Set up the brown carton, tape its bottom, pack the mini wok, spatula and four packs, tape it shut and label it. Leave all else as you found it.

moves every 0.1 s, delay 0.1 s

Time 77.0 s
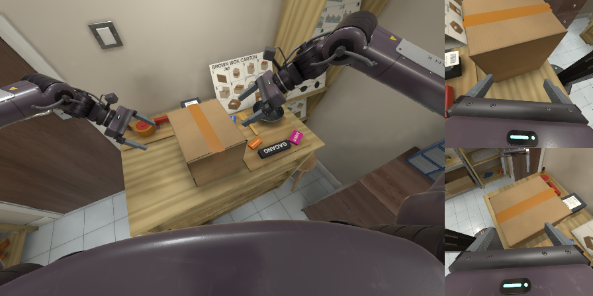C556 R512585340429571498496500600110e613544285 L427614337571571502503500400110e375539259 E494556

B516439557
B516438557
B515440555
B515443553
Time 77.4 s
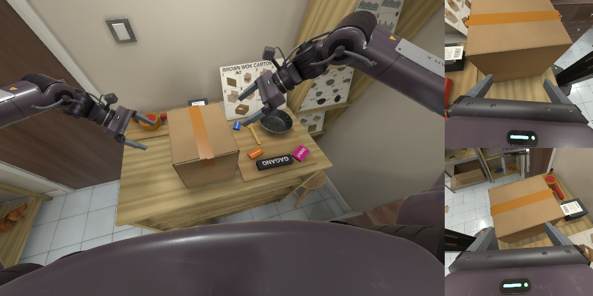C556 R512585340429571497496500600110e612544284 L427614337571571502503500400110e374539259 E494556

B514447550
B512452544
B510459538
B508466532
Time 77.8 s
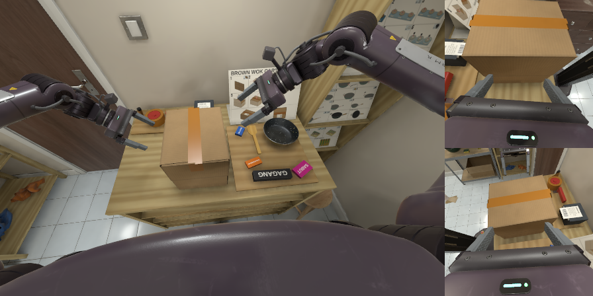C556 R512585339429571497496500600110e610544282 L427614337570571502503500400110e372539260 E494556

B506474524
B503483516
B501492508
hold
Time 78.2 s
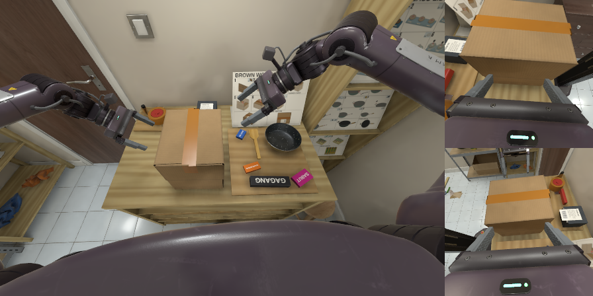C556 R512585339429571497496500600110e611544283 L427614337570571502503500400110e373539258 E494556

hold
hold
hold
hold
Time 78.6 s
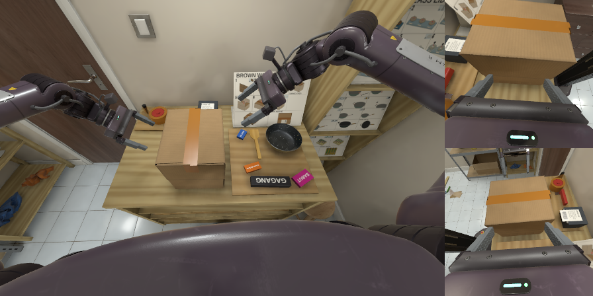C556 R513585339429571498496500600110e613544284 L427614337571571502503500400110e375539259 E494556

hold
hold
hold
R497520499500500504500 L503513498500499491500
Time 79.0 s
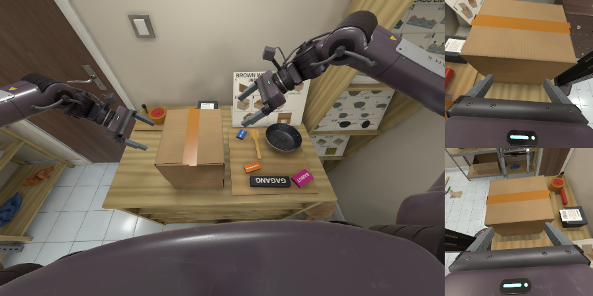C556 R512585339429571497496500600110e612544284 L427614337571571502503500400110e374539259 E494556

R495540499500500507500 L507526497501499482500
R495548499500500509500 L509532497501499480500
R495547499500499509500 L512532498501499480500
R496547499500499509500 L515532498501499481500
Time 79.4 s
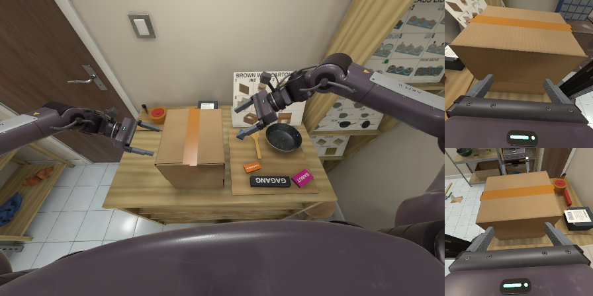C556 R510602340422563497496500600110e614551283 L430625336586551504504500400110e374549259 E494556

R495546499500500509500 L516529499501499484500
R494546498499500510500e494519504 L511518498501500491500
R491545498499500512500 L504506498500500497500
R486543498500500515500
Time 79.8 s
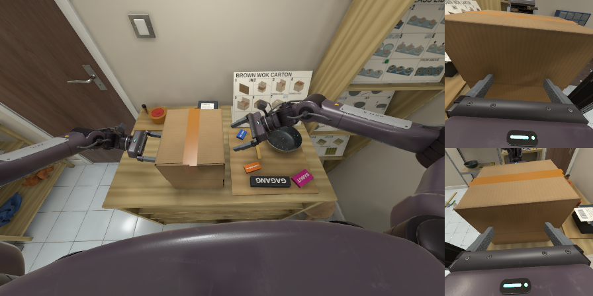C556 R507622340414551495495500600110e613560283 L436635336594534504504500400110e376562262 E494556

R482538498500501516500 L501499499
R484522498500501510500 L505499499
R488506498 L508499499
R491499499500500501500 L508499499
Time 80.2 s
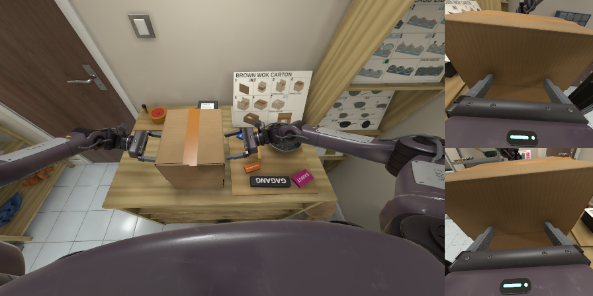C556 R500636339406535496495500600110e607572286 L437636336594534504505500400110e376563262 E494556

R494498499500500501500 L507498499
R496493499500500505500 L506494499501500495500
R496486498500500510500 L506487499501500490500
R495479497499500514500 L507479498500500486500
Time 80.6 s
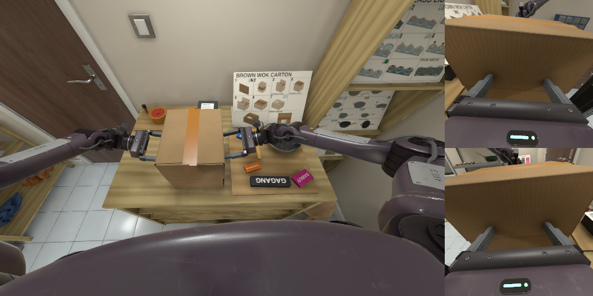C556 R499634339405530496495500600110e607573286 L438634336595529505505500400110e377564262 E494556

R495471498499500517500 L507472499501500483500
R495469498500500518500 L507470499501500482500
R495471497502500516500 L506472498503500484500
R495478496512499511500 L505479497513501491500
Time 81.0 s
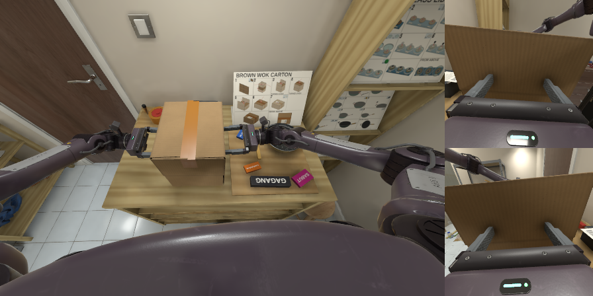C556 R498623339400506495495499600110e608578282 L439623337600506505505501400110e376570258 E494556

R496486495524499505500 L505487496525500498500
R497492494533500502500 L506492495534500500500
R497494494539500502500e500491506 L506494496539501501500
R497496494541500502500 L505496496541500501500
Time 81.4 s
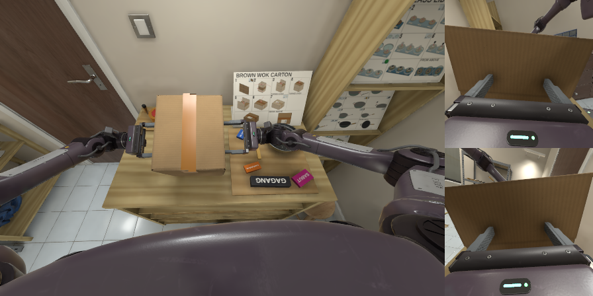C556 R498618338400500496496460592110e609577281 L439618335600500505504540409110e375571255 E494556

R497498494542500502500 L506498495542500501500
R497500493543500502500 L506500495543500501500
R497500493543499502500 L506500495543500501500
R497500494543499502500 L506500495543500501500
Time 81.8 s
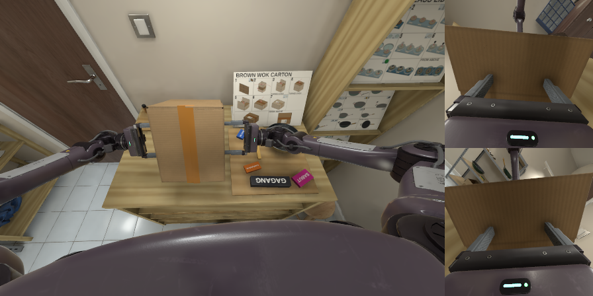C556 R499618336400500496498412548110e610574282 L439618334600500505502588452110e375569255 E494556

R497501493543500502500 L505500495543500501500
R497502493543500501500e496494507 L505501495543501501500
R497502494543500501500e495493509 L506502494543501501500
R497505494543500501500 L506505495543500501500
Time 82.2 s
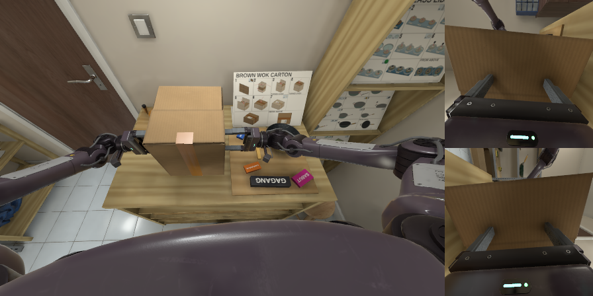C556 R499619335400500496501401484110e609571284 L440620332600500504499599516110e375569256 E494556

R497508494543500501500 L506507495543500501500
R497510494541500501500 L506509494542500501500e509510512
R497512494540500501500 L506511495541500501500
R497514494539500501500 L506514495539501501500
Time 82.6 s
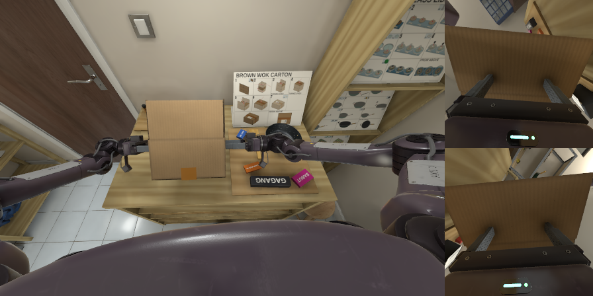C556 R499624333400500497503431427110e608570286 L440624330600500504497569573110e377571259 E494556

R497516494537500501500 L506516495536500501500
R497517495533500500500 L506516496533500501500
R497517495529500500500 L505517496530500501500
R496517496524500500500 L505517497524500500500
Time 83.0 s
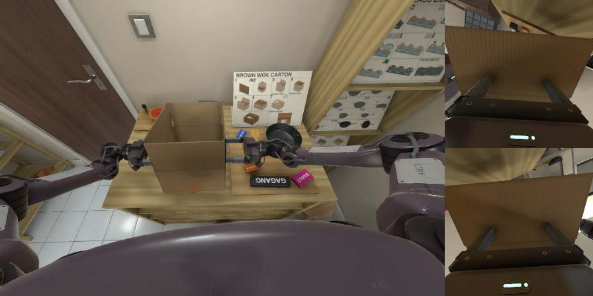C556 R499632331400500497503484401110e604573289 L440632329600501503497516599110e383580263 E494556

R496517496517500499500 L505517497517500500500
R497519497509499493500 L505520498509500502500
R498522498503500486500 L505522499503500504500
R498520499501500482500 L505520499500500505500
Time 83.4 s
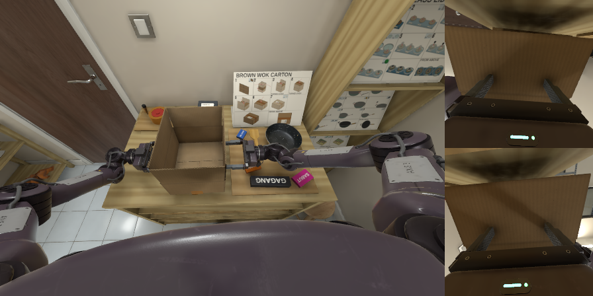C556 R500640331400508497503500400110e602574291 L440640329600503503497500600110e386586263 E494556

R498518499501499481500e499481508 L505518499500500506500
R497513499501499482500e501485504 L504515499500500506500
R497508498501500484500e501486503 L504510498500500505500
R498504498501500489500e499491503 L505505499500500504500
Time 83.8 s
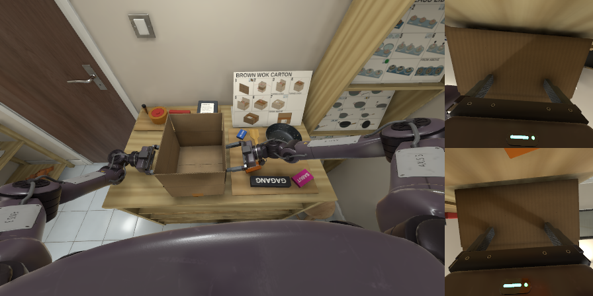C556 R500648331406534497503500400110e602566293 L440648328599511503497500600110e389587265 E494556

R499502498500500494500e500496501 L504503499
R504500498500500497500e503501497 L498500499
R512498499500500498500e507501493 L490499498499500501500
R522495500500500493500e511489492 L480494498500500503500
